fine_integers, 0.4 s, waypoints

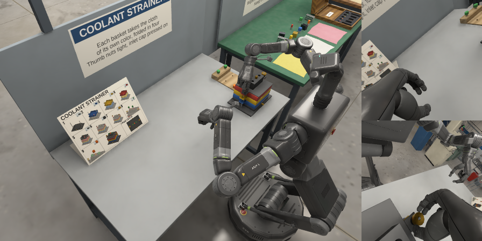R 413 -78 169, 0 1 -100, -41 91 0, 29, tips 15 25 124, 23 68 126, 6 69 126, -10 40 66, -21 39 59. L 397 281 162, -1 -9 -100, -99 17 0, 28, tips 15 -25 124, 24 -68 125, 6 -69 125, -10 -40 66, -22 -39 59. Base. Camera -93 1021 1188, 45 -48 -75, -73 -68 0
41262,-7751,16945,-6648,30658,82,2903,1491,2471,12415,2323,6830,12554,637,6918,12564,-960,4040,6579,-2100,3888,5919,39742,28096,16248,19802,-23472,933,2798,1498,-2550,12448,2376,-6844,12526,632,-6850,12530,-994,-3996,6603,-2153,-3907,5936,0,0,0

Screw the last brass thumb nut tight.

41288,-7720,16894,-13647,28245,35,2875,1479,2494,12412,2317,6750,12549,639,6907,12564,-963,4033,6553,-2157,3895,5848,39737,28107,16237,19795,-23471,931,2850,1513,-2557,12449,2373,-6772,12549,641,-6782,12550,-1000,-3998,6615,-2060,-3910,5881,2,4,-1
